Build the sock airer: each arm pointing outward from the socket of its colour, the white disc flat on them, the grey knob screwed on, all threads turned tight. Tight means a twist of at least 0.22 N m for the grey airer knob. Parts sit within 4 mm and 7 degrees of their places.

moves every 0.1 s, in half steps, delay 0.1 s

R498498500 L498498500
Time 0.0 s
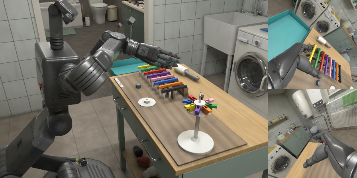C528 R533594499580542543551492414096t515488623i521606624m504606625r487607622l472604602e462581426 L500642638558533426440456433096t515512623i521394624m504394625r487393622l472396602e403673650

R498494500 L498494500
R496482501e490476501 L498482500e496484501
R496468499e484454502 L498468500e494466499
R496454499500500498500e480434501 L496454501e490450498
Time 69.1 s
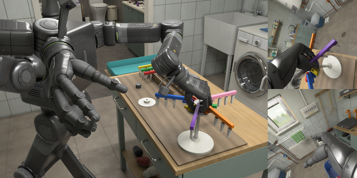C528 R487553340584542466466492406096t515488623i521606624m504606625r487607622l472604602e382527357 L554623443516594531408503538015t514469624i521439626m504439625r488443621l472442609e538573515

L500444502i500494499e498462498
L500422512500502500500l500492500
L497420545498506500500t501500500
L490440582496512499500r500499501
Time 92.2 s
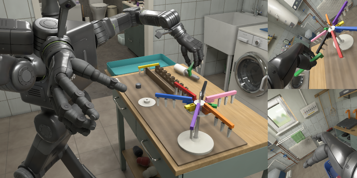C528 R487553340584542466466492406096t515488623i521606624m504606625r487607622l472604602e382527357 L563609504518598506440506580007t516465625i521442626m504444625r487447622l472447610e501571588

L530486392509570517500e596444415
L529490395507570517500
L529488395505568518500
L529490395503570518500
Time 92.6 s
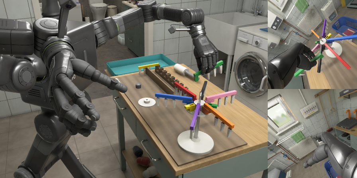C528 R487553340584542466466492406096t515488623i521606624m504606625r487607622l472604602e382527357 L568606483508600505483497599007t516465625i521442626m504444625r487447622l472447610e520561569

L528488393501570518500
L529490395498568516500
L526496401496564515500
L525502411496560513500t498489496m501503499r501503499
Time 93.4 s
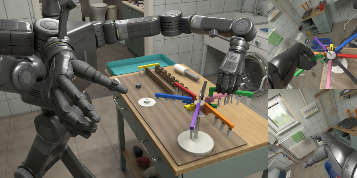C528 R487553339584542466466493406096t515488623i521606624m504606625r487607622l472604602e382527357 L576613451492600502552502586007t516466624i521442626m505444625r488448622l472447610e538567519

L501526504
hold
hold
hold
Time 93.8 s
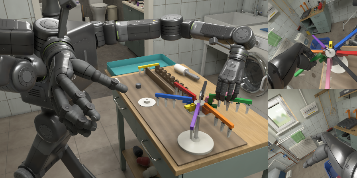C528 R487553340584542466466492406096t515488623i521606624m504606625r487607622l472604602e382527357 L576616451493600502552502585007t516466624i521442626m505444625r488448622l472447610e538569519

hold
hold
hold
L499498506
L497496509
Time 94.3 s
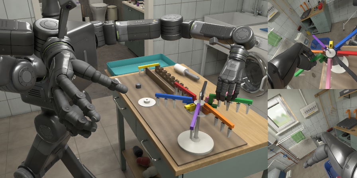C528 R487553340584542466466492406096t515488623i521606624m504606625r487607622l472604602e382527357 L576616451493600502552502585007t516466624i521442626m505444625r488448622l472447610e538569519

hold
hold
L498498502
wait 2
L498502502500502500500
L499508504
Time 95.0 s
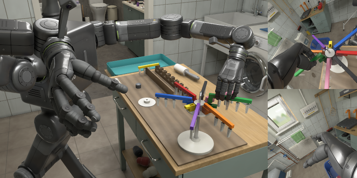C528 R487553340584542466466492406096t515488623i521606624m504606625r487607622l472604602e382527357 L576616452493600502552502585007t516466624i521442626m505444625r488448622l472447610e538569520

L499510504
L499510504
L498510502
L498514502
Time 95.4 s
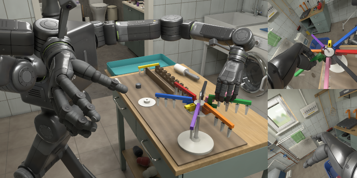C528 R487553340584542466466492406096t515488623i521606624m504606625r487607622l472604602e382527357 L576618452493600502553502585007t516466624i521442626m505444625r488448622l472447610e538571520

L498518502
L498520502
L498518502498500500500
L498514502
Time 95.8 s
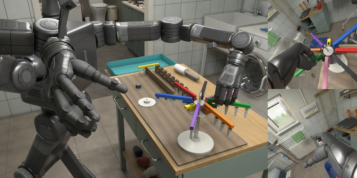C528 R487553340584542466466492406096t515488623i521606624m504606625r487607622l472604602e382527357 L576622452493600502553502585007t516466624i521442626m505444625r488448622l472447610e538573520

L498508502
hold
hold
Lt499492497i500505498m500502499r500501499
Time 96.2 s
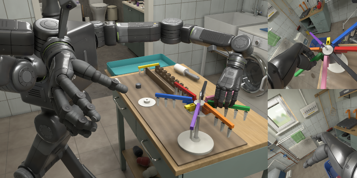C528 R487553340584542466466492406096t515488623i521606624m504606625r487607622l472604602e382527357 L576624452492600501553503585007t516466624i521442626m505444625r488448622l472447610e538574520

Lt500497500i500502500m500501500r500501500
L498496502t500501500i500499500m500499500r500499500l500499500
Lt500501500i500498500m500498500r500499500l500498500
L498496502t500501500i500498500m500498500r500498500l500497500
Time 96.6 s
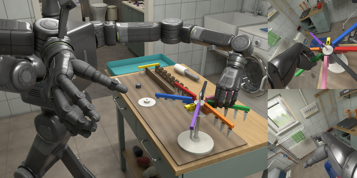C528 R487553340584542466466492406096t515488623i521606624m504606625r487607622l472604602e382527357 L576624452492600501553503585011t516468625i521441626m504443625r487447622l472446610e538574521

L498494502t500502500i500497500m500497500r500497500l500497500
L498484502t500505500i500495500m500493500r500493500l500494500
L499470504t500508500i500492500m500490500r500487500l500488500
L496442513502498498500t499505500r500490499l500488500e498464514
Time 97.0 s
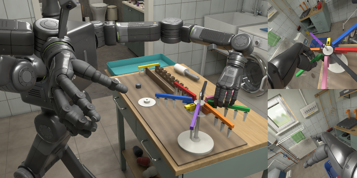C528 R487553340584542466466492406096t515488623i521606624m504606625r487607622l472604602e382527357 L576621452492600501553503585021t516472625i521436626m504437625r487440622l472439610e538572521

L491426532501496496500r500491499l500490500e496454541
L480444572503492491500r500496500e486458595
L468480612502486486500
L462502637503482481500
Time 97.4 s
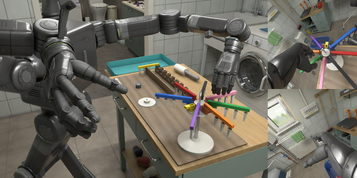C528 R487553339584542466466493406096t515488623i521606624m504606625r487607622l472604602e382527357 L573612464498600503548498588028t515475625i521432626m504432625r487431622l472429610e535565538

L459506642503482481500
L459508642503482481500
L458510640501482482500
L460510637501482482500
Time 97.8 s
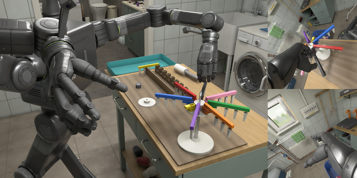C528 R487553340584542466466492406096t515488623i521606624m504606625r487607622l472604602e382527357 L566614493512599505535491593028t515475625i521432626m504432625r487431622l472429610e521567568

L460512639501482482500
L460514639501484482500
L461516641502482484500
L462518639500482486500
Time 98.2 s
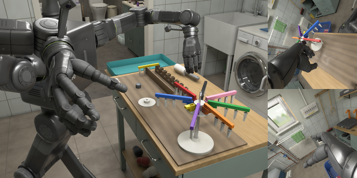C528 R487553340584542466466492406096t515488623i521606624m504606625r487607622l472604602e382527357 L558616520524597508522487597028t515475625i521432626m504432625r487431622l472429610e499573589

L462520637498482486500e371538558
L464524637498484488500e371544546
L464526637498484488500
L466528635499482490500
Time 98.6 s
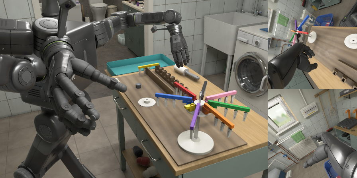C528 R487552341584542466466492406096t515488623i521606624m504606625r487607622l472604602e382527357 L551621548532594509510487599028t515475625i521432626m504432625r487431622l472429610e473581599

L466532637497482492500
L466534635497482492500e407534502
L466536635497482492500
L467536632497484494500
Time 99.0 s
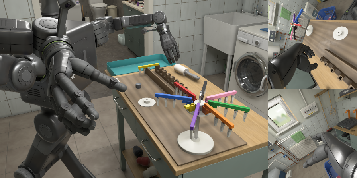C528 R487553341584542466466492406096t515488623i521606624m504606625r487607622l472604602e382526357 L544628575536593510497490599028t515475625i521432626m504432625r487431622l472429610e454588600

L467538632495484497500
L467540632495484497500
L467540632495482497500
L467540632495482497500
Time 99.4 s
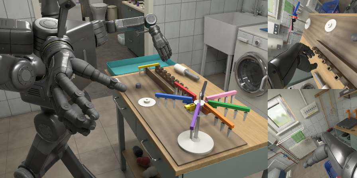C528 R487553341584542466466492406096t515488623i521606624m504606625r487607622l472604602e383526357 L537636602538592511485494599028t515475625i521432626m504432625r487431622l472429610e447591599

L467542632495482497500
L467542630496484499500
L469542630498484498500
L474548609498486498500
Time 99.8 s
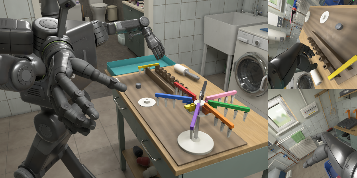C528 R487553341584542466466492406096t515488623i521606624m504606625r487607622l472604602e383526357 L530644629538592511474499597028t515475625i521432626m504432625r487431622l472429610e452593599

L482556580498490498500
L490548542500494500500
L498534514
L500516500
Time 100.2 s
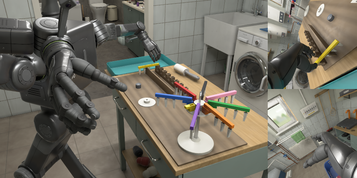C528 R487553341584542466466492406096t515488623i521606624m504606625r487607622l472604602e383526357 L528654640539591512470500595028t515475625i521432626m504432625r487431622l472429610e461595598

L502506498
hold
L502498498
hold
